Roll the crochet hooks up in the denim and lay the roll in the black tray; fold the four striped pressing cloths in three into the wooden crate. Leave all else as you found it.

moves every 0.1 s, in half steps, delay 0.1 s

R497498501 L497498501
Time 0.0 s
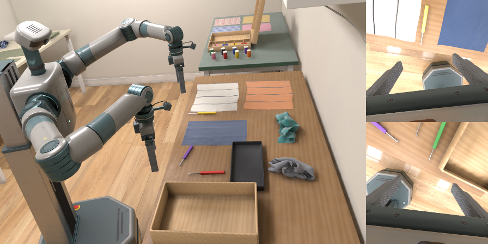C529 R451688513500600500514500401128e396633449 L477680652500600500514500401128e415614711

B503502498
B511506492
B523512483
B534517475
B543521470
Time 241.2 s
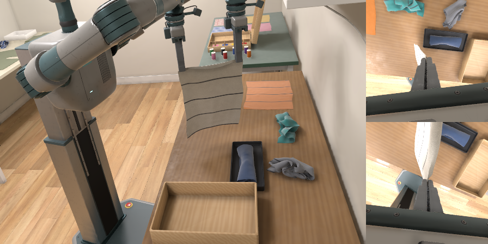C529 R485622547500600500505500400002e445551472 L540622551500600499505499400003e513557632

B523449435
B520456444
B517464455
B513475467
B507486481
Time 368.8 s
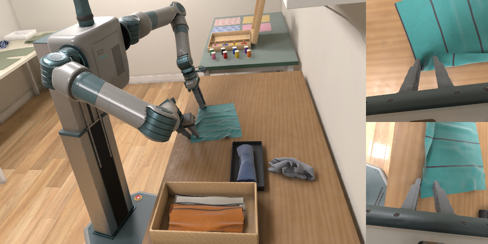C529 R487722598533583545594475478030e465636488 L502720669526597496483500401032e476608742

R457504507 L483476503
R460502506 L487472501
R468492503499504508500 L495464498501500503500
R474478499498512514500 L503454493501500507500
R483456494495524522500 L515444485501500512500
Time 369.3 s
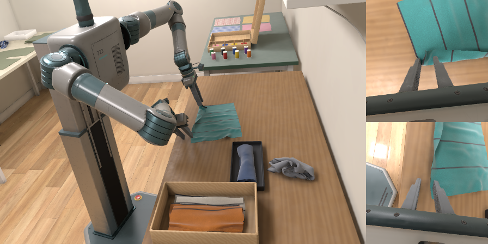C529 R478721599532584544594477476032e464638489 L499714669525597496483500401032e471605744

R487444490494534528500 L524438480502500514500
R491442490492538532500 L528444475502500514500
R492452492493538530500 L527456475503500512500
R494468495494526519500 L518472480502500510500
R495484498496514509500
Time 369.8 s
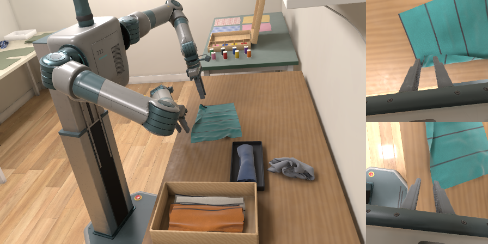C529 R477710597524592533588494453032e469631493 L505703665515599497483500401032e475604742

hold
hold
hold
hold
hold
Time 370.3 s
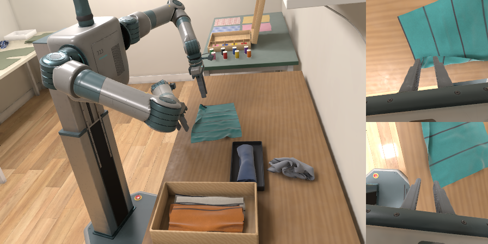C529 R476709597523592531587495450032e469631494 L505702664513599497483500401032e475604742

R501500498
L498498499
R501500498
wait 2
R498498499
hold
R498496499500506504500 L503498493
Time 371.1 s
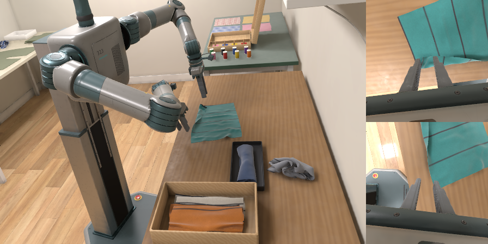C529 R477710597523592531587495450032e469631493 L505702664513599497483500401032e475604742

R499492497498518510500e508492508 L513498480501500503500
R499490497497530516500e510494517 L524500465500500504500
R502490496496538520500 L531500450502500505500
R502490496496540520500 L536500439502500505500
R504490495496542520500 L535498430502500505500
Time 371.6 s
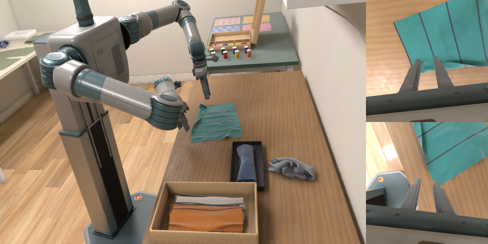C529 R477708596517595524574503433032e471630497 L511702657510599498483500401032e486605735

R504490495494544519500 L538500425500500504500
R504490495494546519500 L538500419500500504500
R505490498494546517500 L538500414500500504500
R506492496493546515500 L540500410502500505500
R509494495493546515500 L539502408500500504500
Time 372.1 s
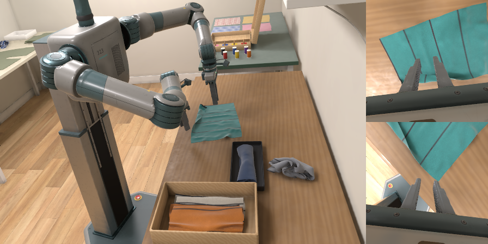C529 R479706596511598515546508412032e472632501 L520703639506600499484500401032e504608719

R509494495492546514500e509500524 L540502406500500504500e571504409
R509494495492544512500 L536502409500500504500
R508492497493542510500 L538500410
R508494497493540510500 L535500413499500502500
R508494497494538508500 L533500416499500502500
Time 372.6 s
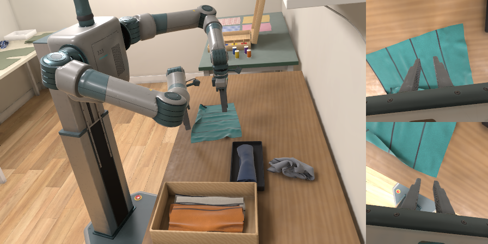C529 R482705595505600507513506401032e474633506 L530704619502600500484500401032e518609699

R508496497492534508500 L530500423
R506496496493530506500 L526500431501500503500
R505496498494526504500 L522500440
R503496497497522503500 L518500449
R503496499497518503500 L513500460
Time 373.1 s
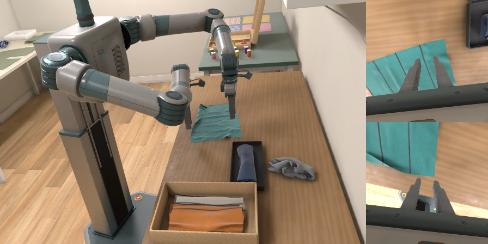C529 R484705594501600501490501401032e474634509 L536704605500600500484500401032e524611684

R501498498497512501500 L509498471e510500467
R498498499497508501500 L504498480e507496479
hold
R498498499 L499498497500500500500
hold
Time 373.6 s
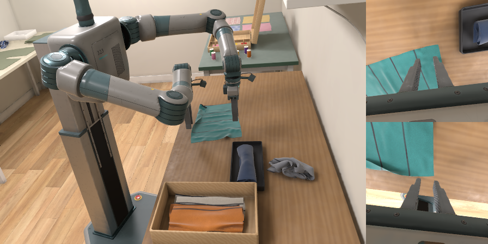C529 R484705594500600500484500401032e475634511 L538705601500600500484500401032e526610680

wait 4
R496498500 L496498498
hold
hold
R496498498
hold
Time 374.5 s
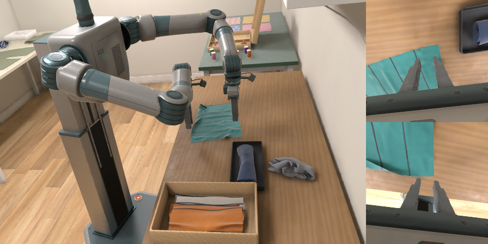C529 R484704594500600500484500401032e475634511 L538705601500600500484500401032e526610680

hold
R499506497500496500500 L498504495500498500500
R502514495500494500500 L499514488500496500500
R506528492500488500500 L498528479500494500500
R509538489500484500500 L500538471500490500500
R510548487501482498500 L499548469500490500500
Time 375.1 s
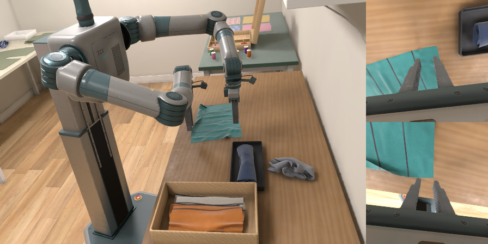C529 R485709593500600500490500400032e474636510 L538709598500600500487500401032e527613677

R512552488501482498500 L501550468498488499500
R508550488500484500500 L498548475500490500500
R505544494500488500500e495514498 L498542479
R502536496 L499536488
R501530498 L498532495499498497500
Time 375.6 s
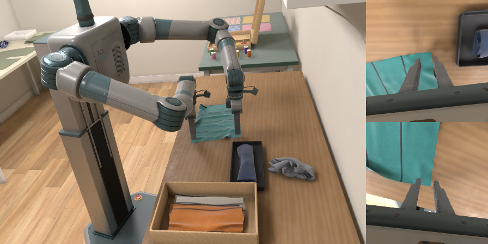C529 R487720591500600500501500400032e472640509 L539720592499600500493500400032e527620670

R498526499 L498528499e499512493
R496524498 L497524501
R496520498 L498516499
R498514499 L498512499
hold
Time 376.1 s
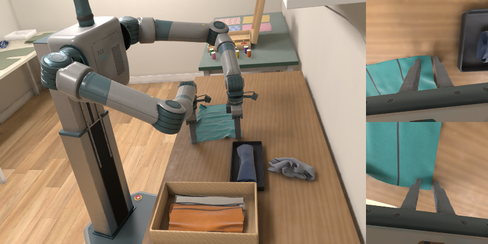C529 R487724591500600500501500400032e471642510 L539724592501600500494500400032e527622669

L498508499
R498506499500500500500
L498508499499500502500
hold
hold
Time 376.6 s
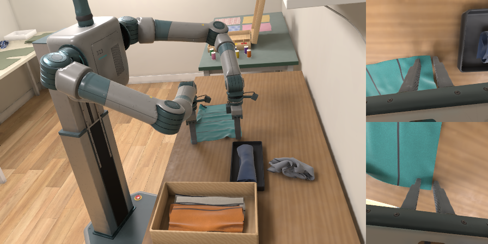C529 R487724591500600501501501400031e471642509 L539724592500600501494501400032e527622669

R498506499498500499497 L497508501497500501496
hold
hold
L497508501500502500500
hold
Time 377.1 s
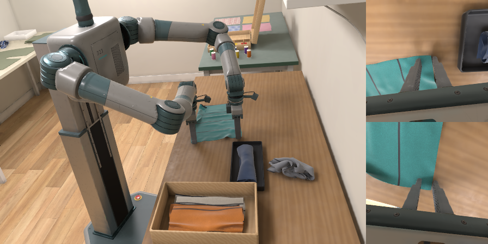C529 R487724592500600500501500400028e471642510 L539724593500600500494500400029e527622669

hold
hold
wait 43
R498506499500500500495 L497508501497500501496
hold
R498506499498500499497 L497508503500500500490
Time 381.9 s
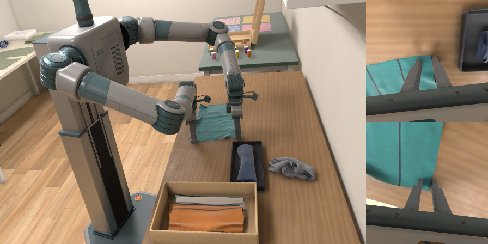C529 R487724592500600501501501400023e471642509 L539724593500600500494500400025e527622669

R499506502 L498508505500500500500
R498506504497500501495 L498508505500500500497
R499506506 L496508509
R498506505498500499497 L498508510499500502497
R499506508 L497508512
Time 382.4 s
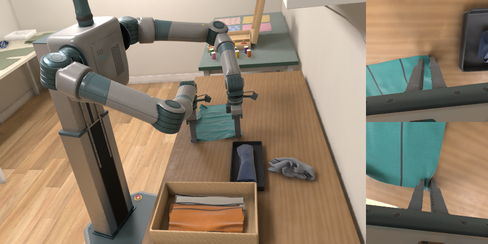C529 R487724593500600500501500400012e471642511 L539724593501600500494500400014e527622670

R497506507500500500497 L497508512499500502496
R499508508 L497508512
R498506505500500500497 L496508509500500500497
R498506505 L497508507
hold
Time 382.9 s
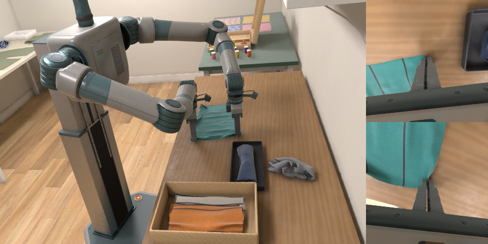C529 R487724594500600500502500400004e472643512 L539724595501600499494499400003e526622672

hold
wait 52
R497500503 L498502505
R497492503 L497492507
R498476504 L497476507
R498458504 L498458505
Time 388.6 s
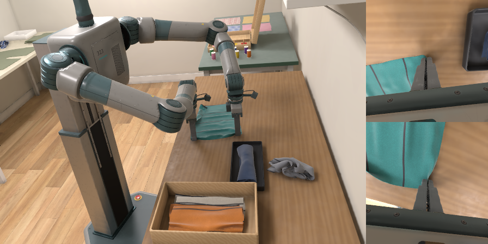C529 R487723595500600500502500400003e472642513 L539723596500600500494500400003e526622673

R498442504 L497442503
R497434503 L497434503
R498432504e515458500 L497432503e505462509
R499432502 L499430502e504462506
R499430502 L498430504e503460508
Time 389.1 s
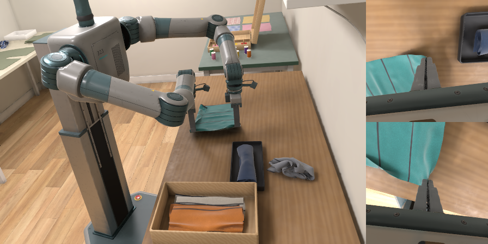C529 R488710596500600500502500400003e475634512 L539710597501600500494500400003e527614676

R497428501 L497428501
R496424498 L497422501500498500500
R496418498 L497418501
R497412497 L499410502502496501500
R499406497500498500500 L499406502502496501500
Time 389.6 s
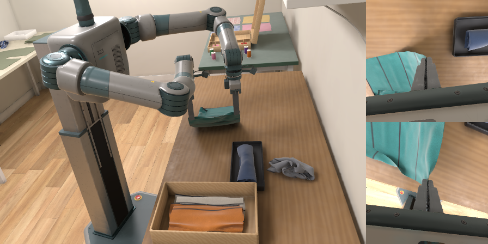C529 R488692596500600500502500400003e478624512 L539692597501600499495499400003e527605679

R497402497e507468499 L497402501502496501500e500448504
R496400498e512436499 L498400499500496500500e498446504
R497398497500498500500 L498398499500494500500
R499396497 L498396499500494500500
R497398497499496502500 L497396501500494500500
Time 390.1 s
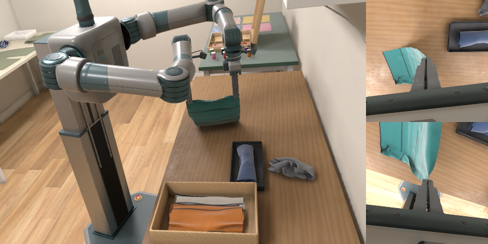C529 R488670595501600500503500400003e480610511 L539671598500600499499500400003e526594681

R497400497499496502500 L498398499502494501500
R500404496e501412498 L498402499502492501500e500474491
R500406496500496500500e497404497 L498406499502492501500e496452494
R500412496e495414496 L498412499500494500500e494450499
R497416497500496500500 L500416500500494500500e494448495
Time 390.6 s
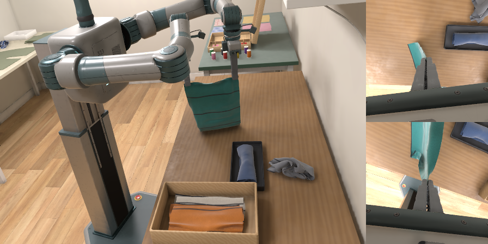C529 R488649595500600500506500400003e480592511 L540649598500600500504500400003e525583681

R496424494500496500500 L498424499500494500500
R499430493500496500500e491442496 L499430497500494500500
R499438482500496500500e484430486 L499436488500494500500
R499442469500496500500e480438471 L497440477500492500500
R495444447500494500500 L495444458500492500500
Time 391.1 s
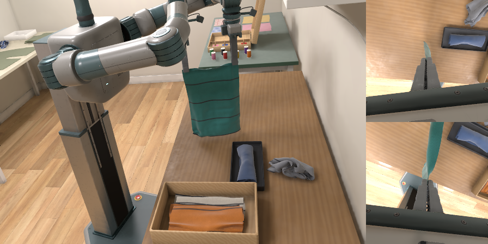C529 R489634592500600500509500400003e478578509 L540634596500600499509499400003e524575679

R496444426500492500500 L494444440502492501500
R496446406500490500500e459462420 L493446422502492501500
R494448395500490500500e448454411 L493448413500492500500
R492450391500492500500e443462407 L491450408501492498500
R491454393500492500500e443476411 L490454410499492497500
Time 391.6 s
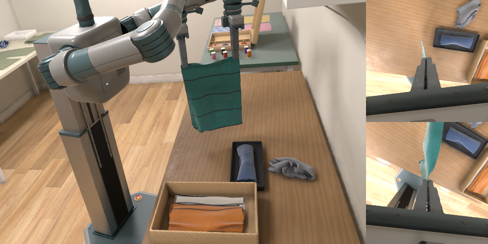C529 R488623573500600501516500401003e468569491 L540623580500600500515500401003e526568663

R494460401499492502500e441470421 L489460416500492500500
R494468410497494501500e443470431 L491468426500494500500
R495476432497496501500e456480447 L493476442500494500500
R495484452498496499500e472494465 L496482461
R496490474 L496490479
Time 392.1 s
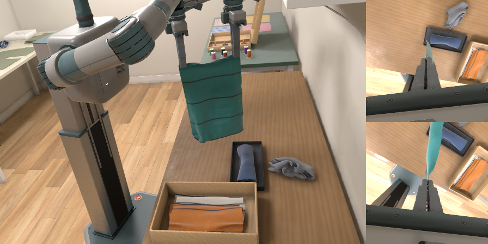C529 R488616554500600500520500402003e458564477 L539616565500600501520501402003e525563648

hold
L498498499498500499500
hold
hold
hold
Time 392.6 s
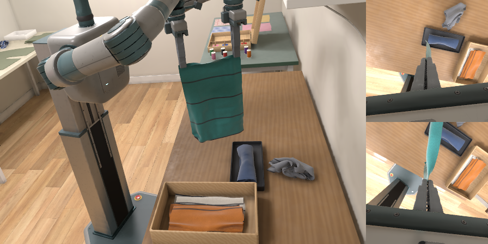C529 R488616553500600500521500402003e457564476 L539616564500600500520500402003e525563647

hold
hold
hold
hold
hold
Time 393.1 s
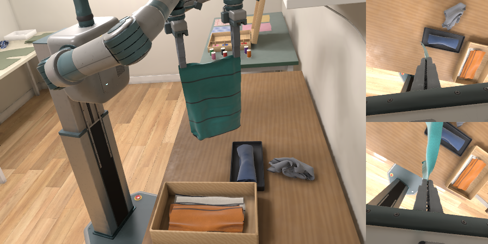C529 R488616553500600500521500402003e457564476 L539616564500600500520500402003e525563647

hold
hold
hold
hold
hold
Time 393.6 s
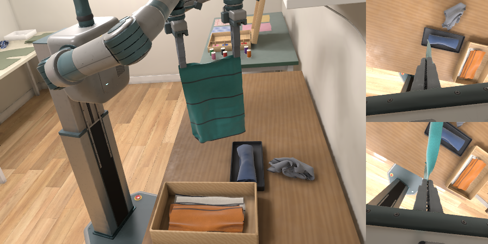C529 R488616553500600500521500402003e457564476 L539616564500600500520500402003e525563647

hold
hold
hold
hold
hold
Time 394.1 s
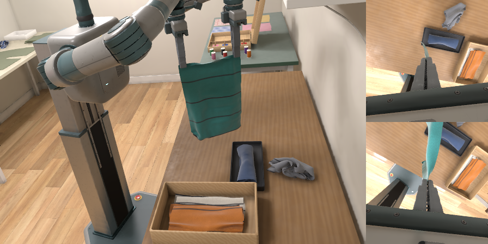C529 R488616553500600500521500402003e457564476 L539616564500600500520500402003e525563647

hold
hold
hold
hold
hold
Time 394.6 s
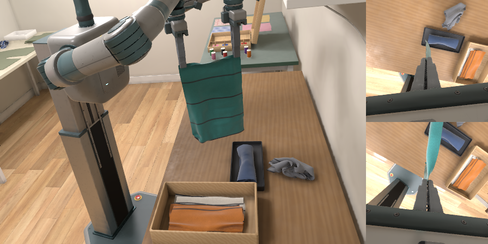C529 R488616553500600500521500402003e457564476 L539616564500600500520500402003e525563647

hold
hold
hold
hold
hold
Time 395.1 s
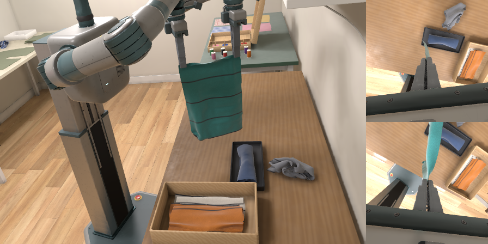C529 R488616553500600500521500402003e457564476 L539616564500600500520500402003e525563647

hold
hold
hold
hold
hold
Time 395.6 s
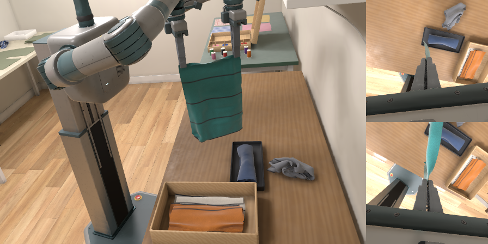C529 R488616553500600500521500402003e457564476 L539616564500600500520500402003e525563647

hold
hold
hold
hold
hold
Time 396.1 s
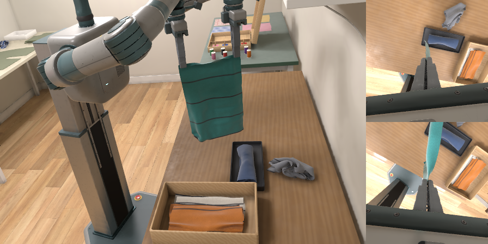C529 R488616553500600500521500402003e457564476 L539616564500600500520500402003e525563647

hold
hold
hold
hold
hold
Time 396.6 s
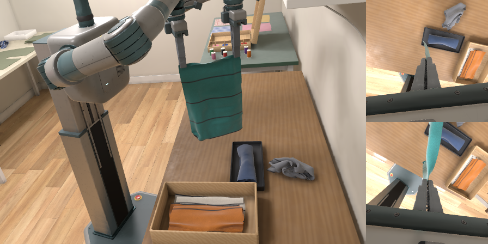C529 R488616553500600500521500402003e457564476 L539616564500600500520500402003e525563647

hold
hold
hold
B500500499
B504497491
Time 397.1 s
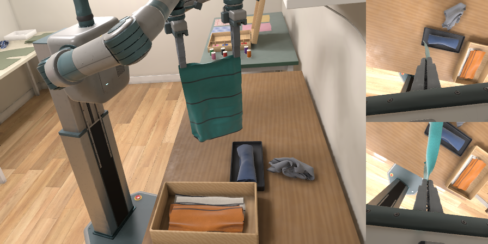C529 R488616553500600500521500402003e457564476 L539616564500600500520500402003e525563647

B510492476
B517486459
R499502487 B523481445
B527477437
B528476433
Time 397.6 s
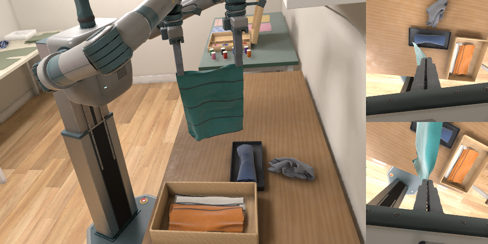C529 R485616525500600500505500400003e441564454 L537616528500600500504500400003e536563612

B526477435
B523480442
B518484454
L498496510 B512490470
B505496487
